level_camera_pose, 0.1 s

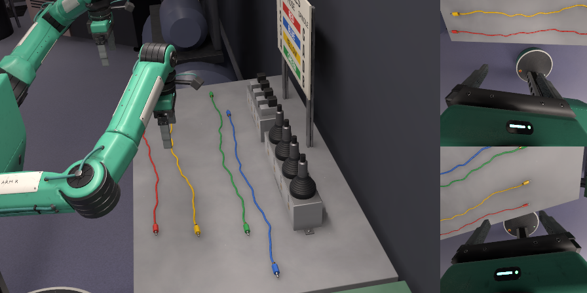R -194 743 1191, 0 100 0, -1 0 -100, 110. L -409 684 1580, 0 100 0, -1 0 -100, 110. Base. Camera 1035, -5 56 83, 100 8 0
R452686548500600500499500400110 L398671645500600500499500400110 B500500500

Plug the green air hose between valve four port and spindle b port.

R452686547 L398671644 B500509505
